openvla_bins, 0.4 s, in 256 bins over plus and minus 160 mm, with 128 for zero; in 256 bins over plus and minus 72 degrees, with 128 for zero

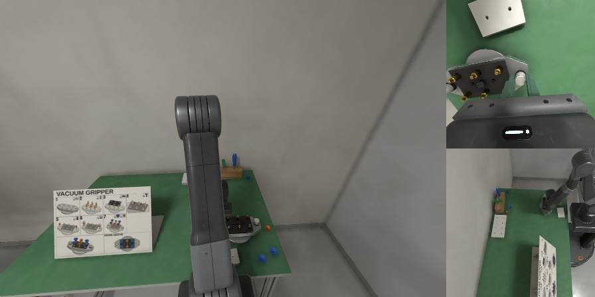R -14 366 735, 0 87 49, -100 -1 3, 22. Base. Camera 1601, 0 -87 -49

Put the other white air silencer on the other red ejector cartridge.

128 128 127 128 183 158 42 128 128 128
